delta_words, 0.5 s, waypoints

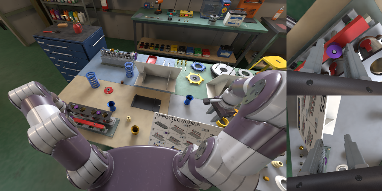R 366 531 273, 0 100 0, -12 0 99, 38. L -519 720 360, 0 100 -1, -38 0 92, 38. Base. Head 0 52. Camera 1604, 0 79 61, 100 0 0

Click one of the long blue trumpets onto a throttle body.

R right 0 L right 1 up 19 tipaway 0 B500500500 E501500
